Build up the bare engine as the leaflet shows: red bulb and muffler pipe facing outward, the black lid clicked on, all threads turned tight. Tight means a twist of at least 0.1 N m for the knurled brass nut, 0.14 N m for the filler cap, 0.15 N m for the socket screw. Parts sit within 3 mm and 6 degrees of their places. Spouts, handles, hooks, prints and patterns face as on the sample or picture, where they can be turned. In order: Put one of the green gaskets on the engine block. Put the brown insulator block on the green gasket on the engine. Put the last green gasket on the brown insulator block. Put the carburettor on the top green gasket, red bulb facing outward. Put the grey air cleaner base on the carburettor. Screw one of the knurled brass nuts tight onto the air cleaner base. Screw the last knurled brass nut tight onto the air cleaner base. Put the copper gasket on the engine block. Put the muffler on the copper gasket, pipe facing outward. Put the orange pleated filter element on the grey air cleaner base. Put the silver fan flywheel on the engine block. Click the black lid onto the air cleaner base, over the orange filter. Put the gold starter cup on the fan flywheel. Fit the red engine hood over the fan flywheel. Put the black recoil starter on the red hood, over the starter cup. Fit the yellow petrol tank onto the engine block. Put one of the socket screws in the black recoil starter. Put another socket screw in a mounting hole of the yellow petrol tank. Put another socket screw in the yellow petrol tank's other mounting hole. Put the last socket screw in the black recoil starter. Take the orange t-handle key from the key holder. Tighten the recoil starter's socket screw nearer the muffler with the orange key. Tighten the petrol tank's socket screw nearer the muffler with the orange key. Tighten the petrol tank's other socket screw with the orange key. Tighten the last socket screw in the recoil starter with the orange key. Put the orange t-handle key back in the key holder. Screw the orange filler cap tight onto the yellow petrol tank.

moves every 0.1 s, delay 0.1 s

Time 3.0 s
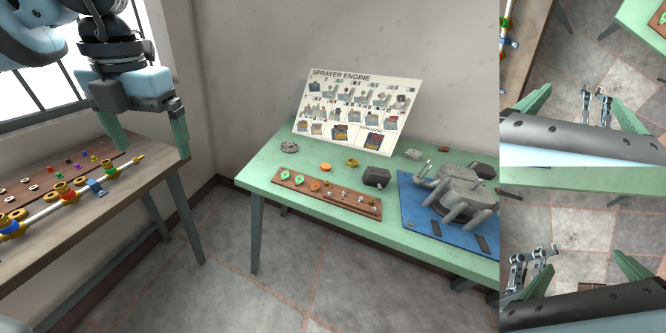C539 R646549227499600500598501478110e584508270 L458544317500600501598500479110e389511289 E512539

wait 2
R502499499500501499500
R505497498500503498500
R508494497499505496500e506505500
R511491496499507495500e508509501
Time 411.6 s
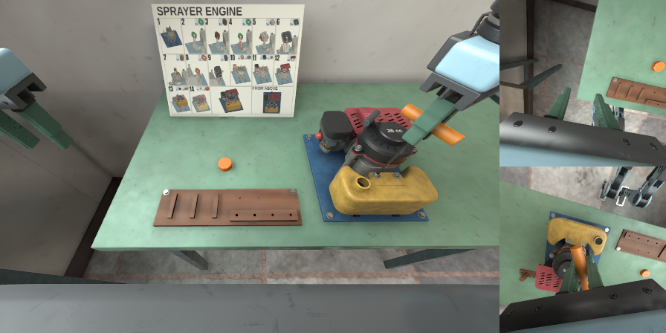C555 R562551299502600500413502451015e627520266 L420553300500600501600500500044e363521253 E500554

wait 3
R500501500
hold
hold
R500501501499523500500
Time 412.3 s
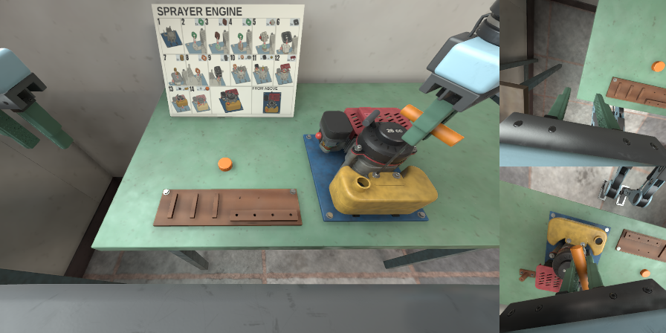C555 R562551299502600500413502452015e627521266 L420553300500600501600500500044e363521253 E500554

R500501501499545501500e500493497
R500501500500554500500
R500501500500555500500
R500501500500554500500e500494497
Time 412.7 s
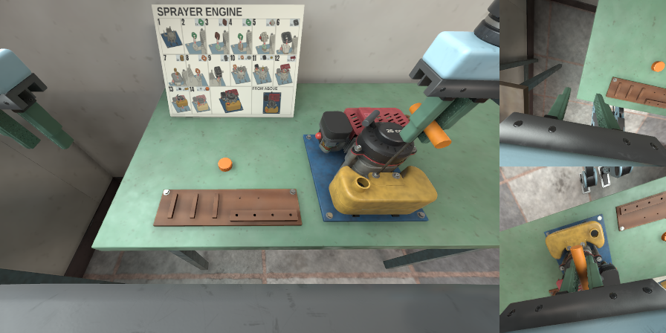C555 R562551299501600500401501514015e627519265 L420554301500600501600500500044e363522253 E500554

R500501500500554500500
R500501500500555500500
R500501500500555500500e500492496
R500501500500555500500
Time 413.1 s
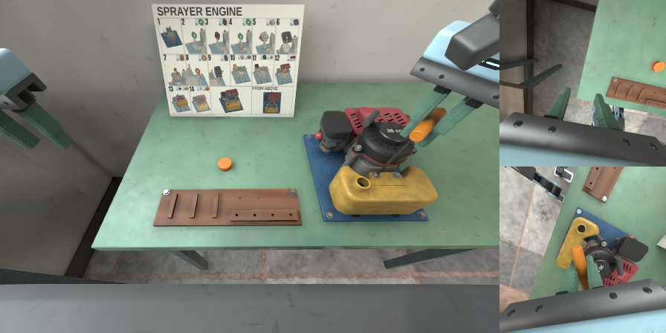C555 R562551299501600500443501582015e627516264 L420553300500600501600500500044e363521253 E500554

R500501500500554500500
R500501500500554500500e500494497
R500501500500554500500
R500501500500555500500e499491496
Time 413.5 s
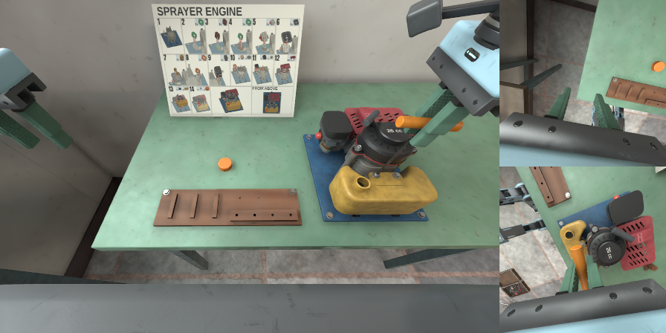C555 R562551299502600500521500598015e627513263 L420553300500600501600500500044e363522253 E500554

R500501500500555500500
R500500500500554500500
R500500500500554501500e500494496
R499500500500555501500
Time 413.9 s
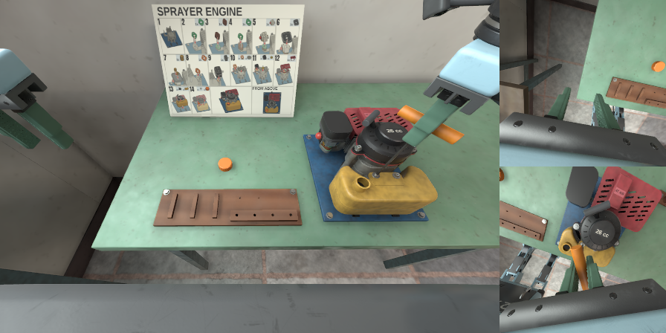C555 R562551299502600499586499551015e627510261 L420553300500600501600500500044e363521253 E500554

R499500500500555500500
R499500500500553500500e499492496
R500500500500552501500e500498498
R500500500500553501500
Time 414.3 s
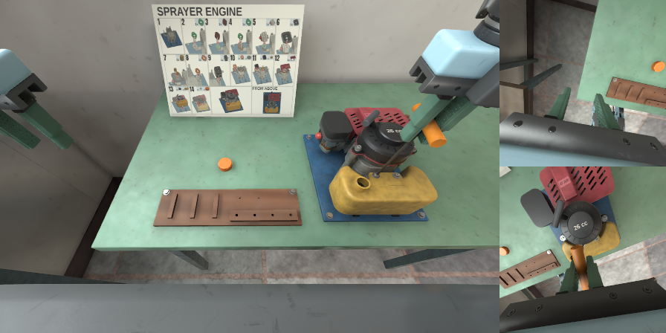C555 R562551299502600499596498473015e627507260 L420554300500600501600500500044e363521253 E500554

R500500500500554500500
R500500500500553500500e500500500
R500500500500552500500
R500500500500553500500
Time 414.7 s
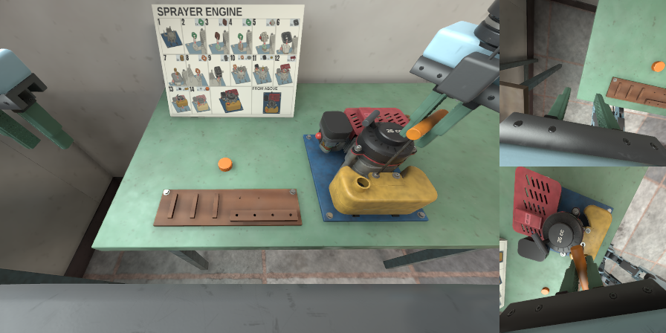C555 R562551299501600500548499412015e627507259 L420554300500600501600500500044e363522253 E500554

R500500500500553500500
R500500500500536500500
R500500500500514500500
R500500500500503500500
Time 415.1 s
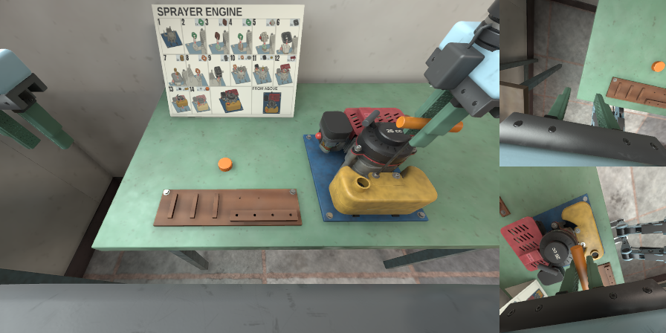C555 R562551299502600500488500401015e627506259 L420554300500600501600500500044e363522253 E500554

hold
hold
R500498500500495500500
R500495500500488500500e500506504
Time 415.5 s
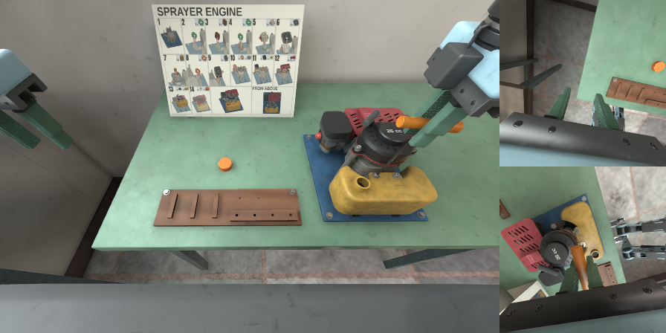C555 R562551299502600500488500401015e627506259 L420554300500600501600500500044e363522253 E500554

R500495500500473500500e501511506
R500498500499457500500e501509505
R500500500499449500500
R500500500500447500500
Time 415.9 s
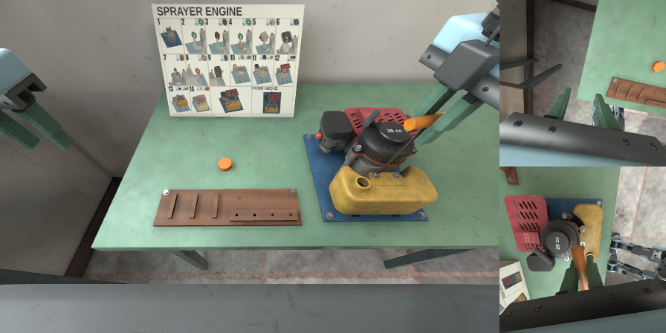C555 R562549299501600499536499407015e627509261 L420553300500600501600500500044e363522253 E500554

R500500500500447500500e501506503
R500500500500447500500
R500500500500446500500
R500500500500447500500e501506502
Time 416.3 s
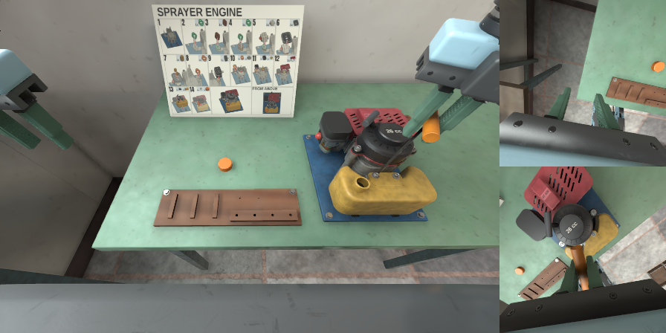C555 R562550299501600499592499461015e627512262 L420554301500600501600500500044e363522253 E500554

R500500500500447500500e500500500
R500500499500447500500
R500500499500446500500
R500500500500446500500e499505503
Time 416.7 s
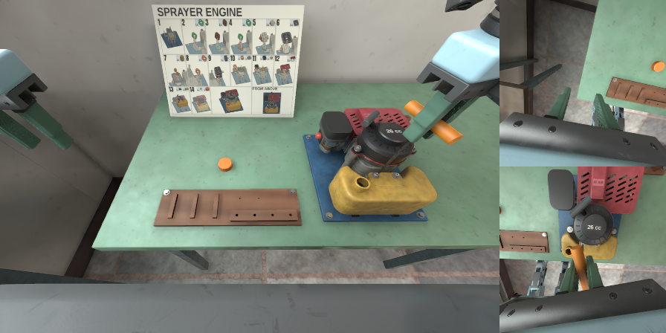C555 R562550299501600499592499539015e627514263 L420554301500600501600500500044e363522253 E500554

R500500501500447500500
R500500500500447500500
R500500500500447500500e499504503
R500500500500447500500
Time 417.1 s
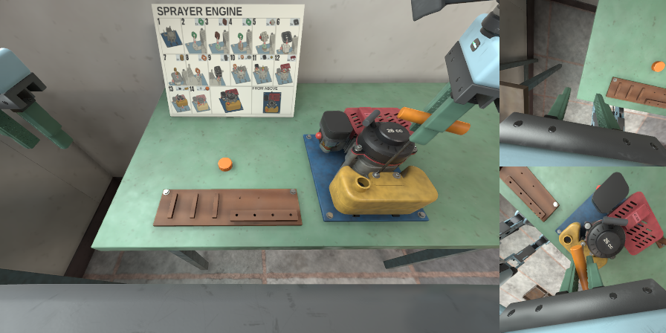C555 R562549299501600499535500594015e627517265 L420553300500600501600500500044e363521253 E500554

R500500500500446500500
R500500500500446500500
R500500500500447500500e499505503
R500500500500447500500
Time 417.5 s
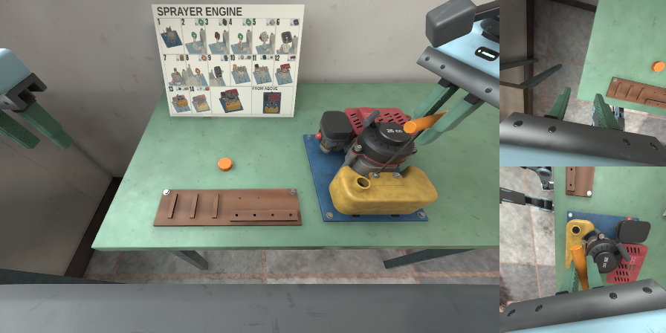C555 R562549299501600499457501590015e627520266 L420553300500600501600500500044e363521253 E500554

R500500500500447500500e500502501
R500500500500447500500e501497498
R500500500500447500500e500495498
R500500500500446500500
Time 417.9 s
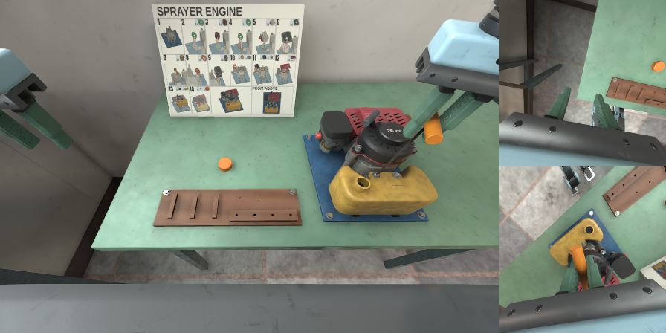C555 R562549299502600499405502532015e626520267 L420553300500600501600500500044e363521253 E500554

R500500500500446501500e501503500
R500500500500448501500e501496497
R500500500500465500500
R500501500501486500500
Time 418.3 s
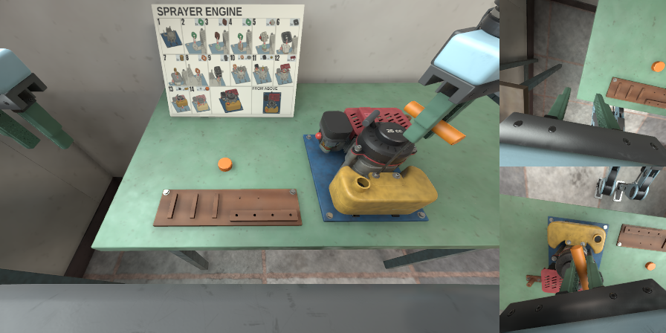C555 R562549299501600499410501457015e627520266 L420553300500600501600500500044e363521253 E500554

R500503500
R500504500
R500504500
hold
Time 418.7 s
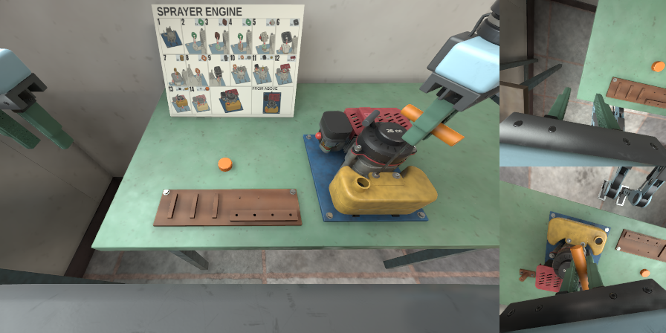C555 R562551299501600500412501452015e627521266 L420553300500600501600500500044e363522253 E500554

hold
R500500500499523500500e500497499
R500500501499546501500
R500500500500554500500e500493497
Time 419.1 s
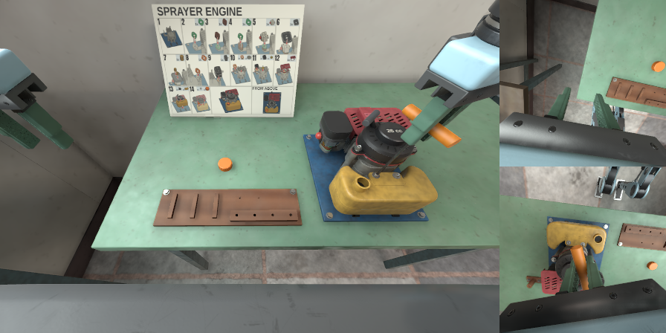C555 R562551299501600500404501474015e627520266 L420553300500600501600500500044e363521253 E500554

R500500500500554500500
R500500500500554500500e501493496
R500500500500554500500
R499500500500554500500e500491496
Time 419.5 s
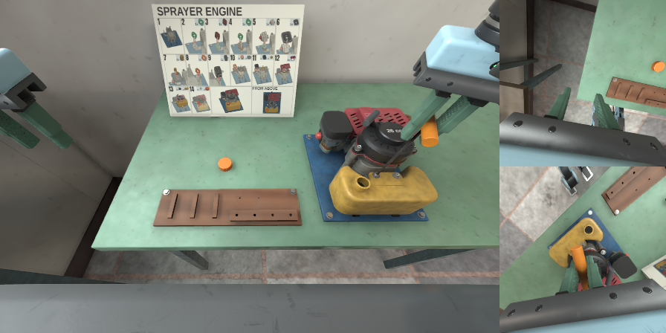C555 R562551299501600499415501552015e627517264 L420553300500600501600500500044e363521253 E500554

R499500500500554500500
R500500500500554500500
R500500500500555500500e501494496
R500500500500555500500
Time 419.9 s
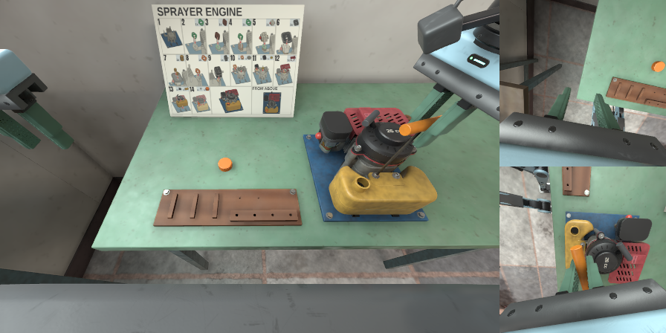C555 R562551299502600500480501598015e627515263 L420554300500600501600500500044e363522253 E500554

R500500500500554500500
R500500500500554500500e500492496
R500500500500555500500
R500500499500555500500
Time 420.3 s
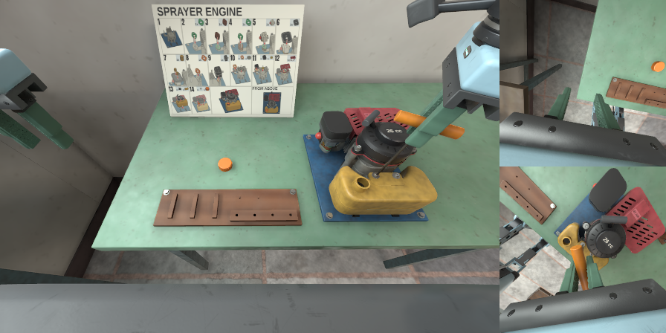C555 R562551299502600499550500587015e627512262 L420553300500600501600500500044e363522253 E500554

R500500500500554500500e500493496
R500500500500554501500
R500500500500555500500e499492496
R499500500500554500500
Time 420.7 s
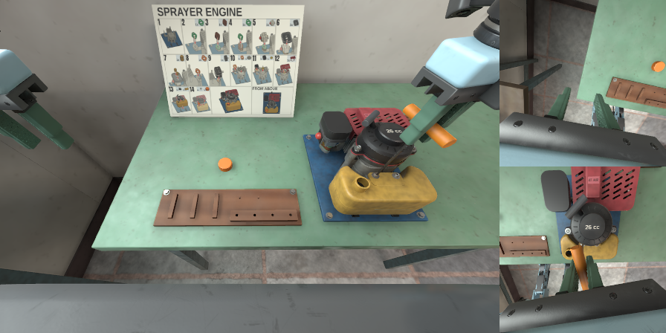C555 R562551299501600500599499512015e627509260 L420554301500600501600500500044e363522253 E500554

R500500500500552500500
R500500500500553501500e500501500
R500500500500554501500
R500500500500553500500e500503502
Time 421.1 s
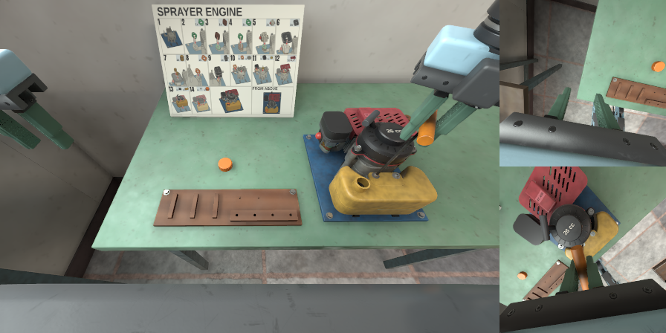C555 R562551299501600499578498437015e627507259 L420554301500600501600500500044e363522253 E500554

R500500500500552500500
R500499500500553500500
R500499500500553500500
R500499500500536500500
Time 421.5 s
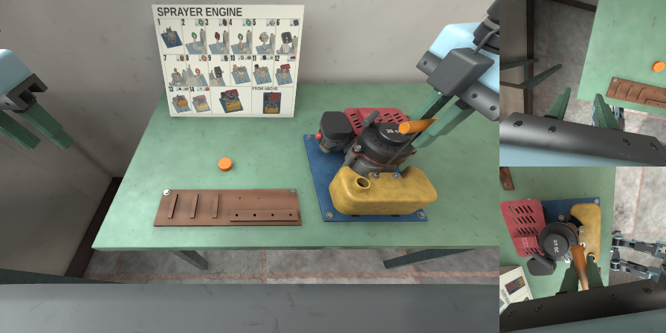C555 R562551299501600499509499400015e627507259 L420554301500600501600500500044e363522253 E500554

R500499500500514500500
R500499500500503500500
hold
hold
R499497500500495500500
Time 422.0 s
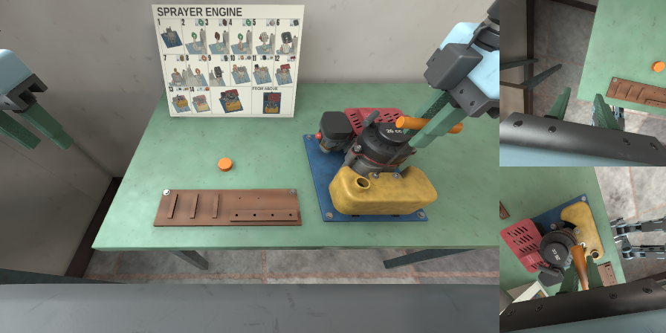C555 R562551299501600499487499401015e627507259 L420554301500600501600500500044e363522253 E500554

R499494500500487500500e500504503
R500495500500472500500
R501499500500457500500
R500500500500450500500
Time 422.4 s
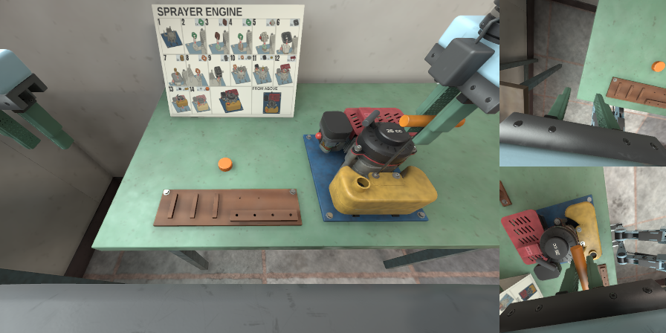C555 R562550299501600499509499400015e627508260 L420554300500600501600500500044e363522253 E500554

R500500499500448500500
R500500500500447500500e500505503
R500500500500447500500
R500500500500447500500
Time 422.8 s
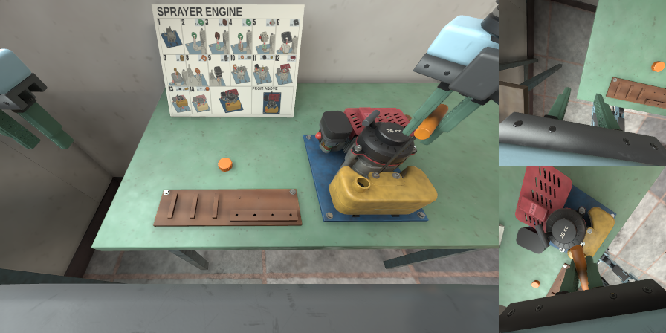C555 R562550299501600499576499435015e627512262 L420554300500600501600500500044e363521253 E500554

R500500500500446500500e500506503
R500500500500446500500e500502501
R500500500500447500500
R500500500500447500500e500503502
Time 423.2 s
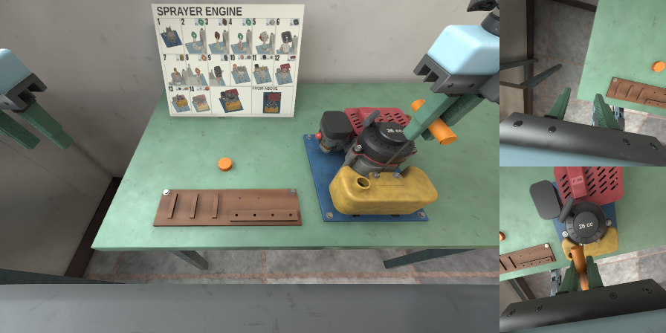C555 R562549299501600499599499510015e627514263 L420553300500600501600500500044e363521253 E500554

R500501500500447500500
R500500500500447500500
R500500500500447499500e499506504
R500500500500446500500
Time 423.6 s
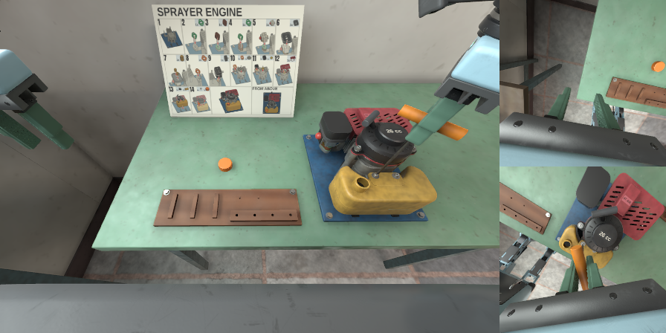C555 R562550299501600499562500579015e627516264 L420554301500600501600500500044e363522253 E500554

R500499500500446500500e500504502
R501500500500447500500
R500500500500447500500
R500501500500447500500
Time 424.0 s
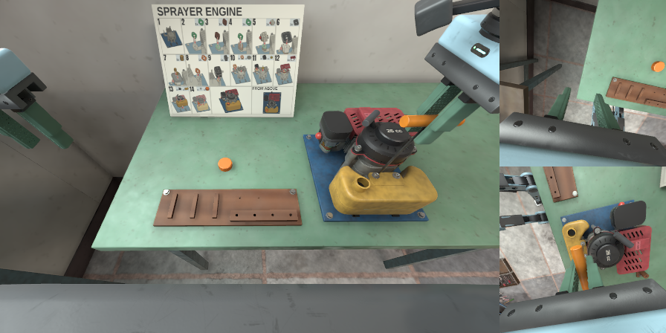C555 R562549299502600499486501599015e627518266 L420553300500600501600500500044e363521253 E500554

R500500500500447500500e500505502
R500500500500447500500e500500500
R500499500500446500500
R500500500500446500500e501497498
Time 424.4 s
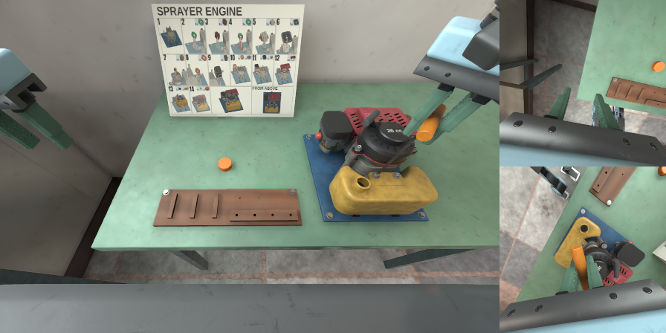C555 R562550299502600499419502559015e627521267 L420553300500600501600500500044e363521253 E500554

R500501500500447500500
R500499499500447501500e501501499
R500500500500448500500
R500501500500465500500e500503501
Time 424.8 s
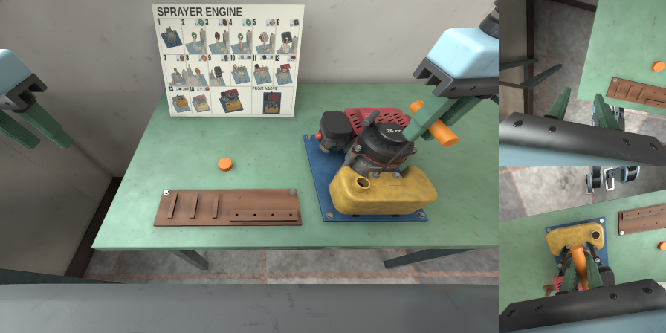C555 R562550299501600500402501482015e627521267 L420554301500600501600500500044e363522253 E500554

R499502500500486500500e500498499
R500503500
R500504500e501496497
R500504501500500500500e502497497
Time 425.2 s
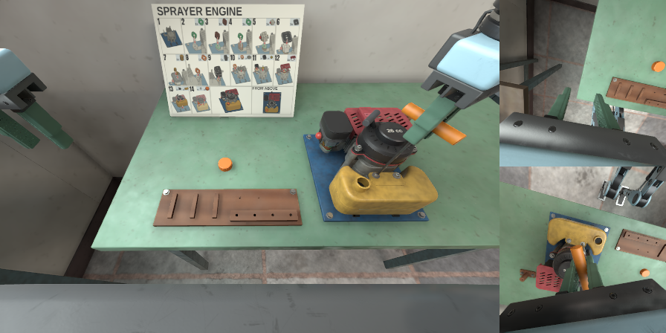C555 R562550299501600500412501452015e627521267 L420553300500600501600500500044e363521253 E500554

Re499498500
hold
hold
R500501500500523500500
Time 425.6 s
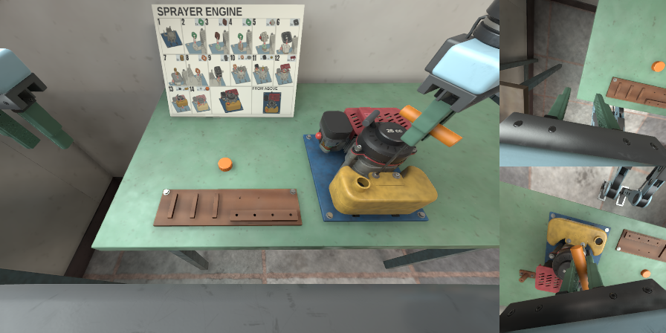C555 R562551299502600500412501452015e627520266 L420553300500600501600500500044e363521253 E500554

R500501500500546501500e501494496
R500501500500554501500
R500500500500554500500
R500500500500554500500e499492497
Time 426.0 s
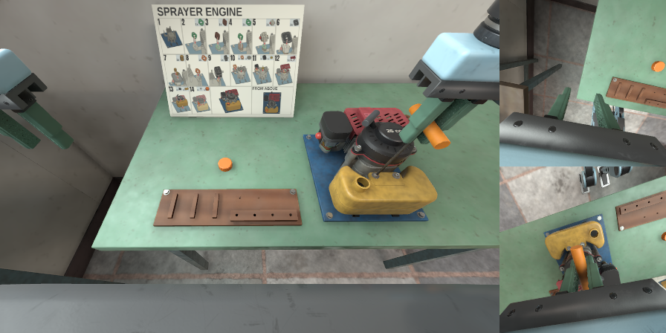C555 R562551299501600500401501514015e627518265 L420553301500600501600500500044e363522253 E500554

R500500500500555500500
R500500499500555500500
R500500499500554500500e500494497
R500500500499554500500
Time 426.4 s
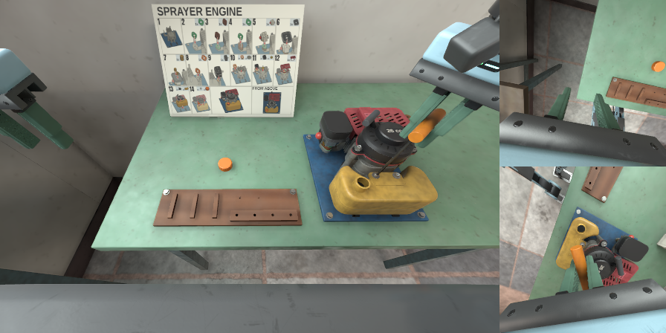C555 R562551299501600500443501582015e628516264 L420553300500600501600500500044e363521253 E500554

R500500500499555500500e500493497
R500500500499555500500
R500500499500554500500e499491496
R500500500500554500500
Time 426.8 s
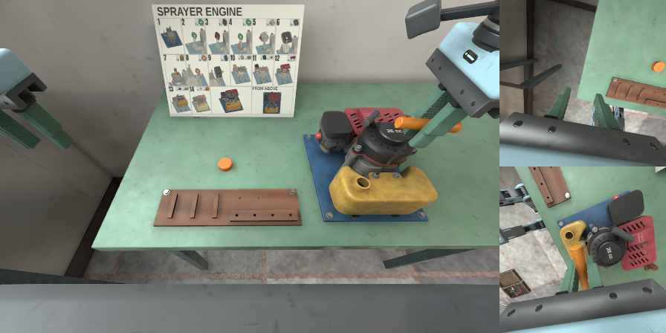C555 R562551299501600499522500598015e627513262 L420553300500600501600500500044e363521253 E500554

R500500500500554500500
R500500500499555500500e499493497
R500500500500555500500
R500500500500554500500
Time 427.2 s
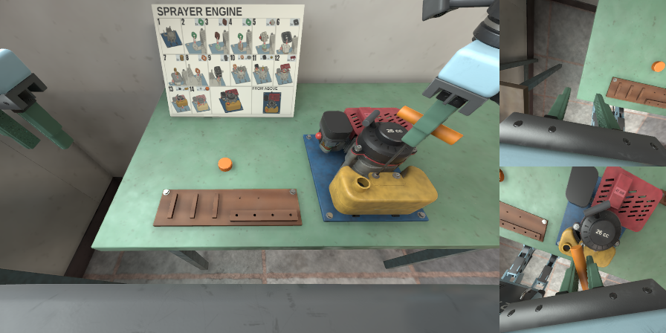C555 R562551299502600499581499559015e627510261 L420553300500600501600500500044e363521253 E500554

R500500500500554500500e499492496
R500500500500553500500
R500500500500553500500e500500500
R500500500500553500500
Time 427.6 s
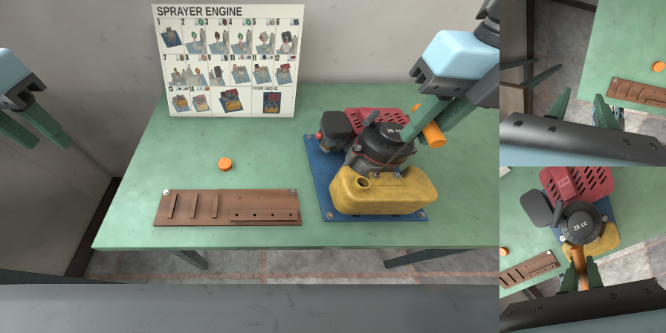C555 R562551299502600499596498473015e627507259 L420553300500600501600500500044e363521253 E500554

R500500500500554500500
R500500499500553500500e501501500
R500500499500552500500
R500500500500553501500
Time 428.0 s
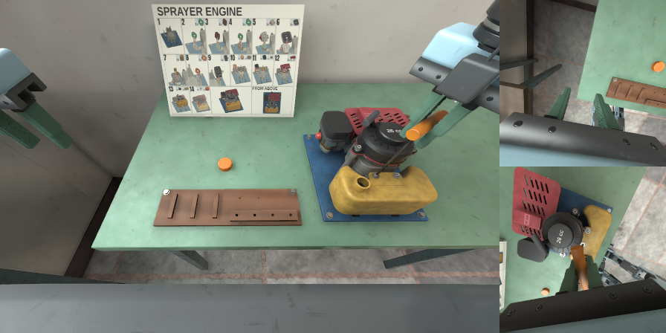C555 R562551299502600499547499412015e627507259 L420553301500600501600500500044e363522253 E500554

R500500500500553500500
R499499500500536500500
R500499500500514500500
hold
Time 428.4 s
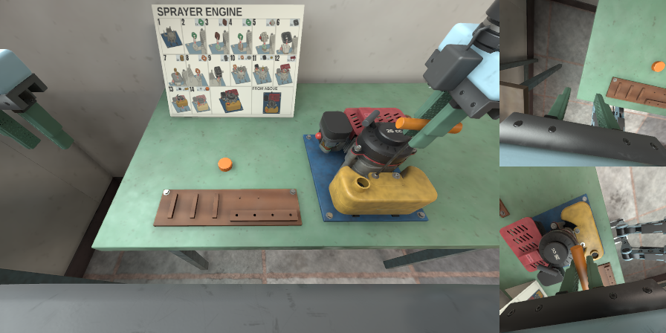C555 R562551299502600499487500401015e627506259 L420554300500600501600500500044e363522253 E500554

hold
R499497500500494500500
R499494500500485500500e500505504
R500496500500469500500
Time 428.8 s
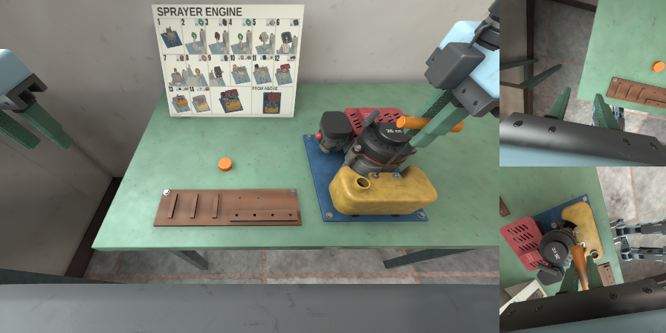C555 R562551299501600499493499400015e627506259 L420554300500600501600500500044e363522253 E500554

R501499500500455500500
R500500500500448500500
R500500500500447500500e500506503
R500500500500447500500
